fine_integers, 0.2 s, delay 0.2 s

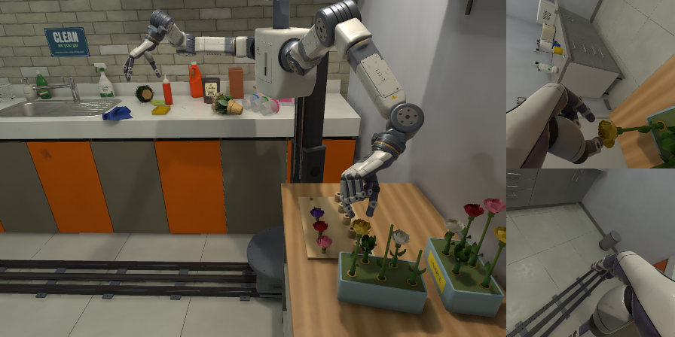R 617 -96 441, 0 0 -100, 100 0 0, 96, tips 15 -12 123, 21 106 124, 4 106 125, -13 107 122, -28 104 102. L 264 821 256, 16 44 -88, -95 33 0, 13, tips 13 -27 124, 15 -67 126, 6 -44 70, -10 -40 63, -22 -39 57. Camera 708 1282 670, -33 -83 -45, -92 38 -2
61691,-9647,44056,-22206,-22217,-9,9600,1494,-1202,12307,2111,10564,12424,395,10632,12533,-1255,10667,12163,-2815,10435,10223,26372,82083,25643,-15768,22113,3880,1322,1333,-2746,12430,1528,-6718,12572,633,-4417,6957,-1023,-3980,6323,-2158,-3856,5713

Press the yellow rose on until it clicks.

61702,-9612,44017,-22207,-22219,0,9600,1492,-1200,12307,2112,10562,12425,393,10631,12533,-1256,10666,12164,-2816,10434,10224,26387,82552,25083,-15766,22116,3888,593,1499,-3076,12389,1528,-6316,12523,635,-4310,7374,-1024,-3993,6529,-2053,-3884,5898
